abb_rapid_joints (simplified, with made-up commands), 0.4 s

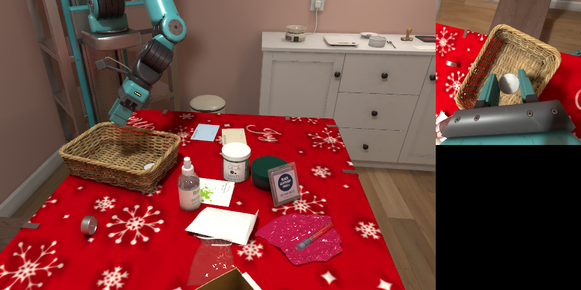R joints 2 56 98 45 25 -92, 675 -286 142, -13 -63 -76, -95 31 -10, 37. Torso joints 718. Camera 1448 -553 512, -68 53 -51, 62 79 0
MoveAbsJ [1.6,56.5,97.7,44.7,25.4,-91.8], v10, fine, tool0;
g_MoveTo 36.7;
Set_torso [718.3];

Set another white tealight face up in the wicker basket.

MoveAbsJ [4.8,72.3,76.9,64.7,34.5,-104.9], v300, fine, tool0;
g_MoveTo 32.0;
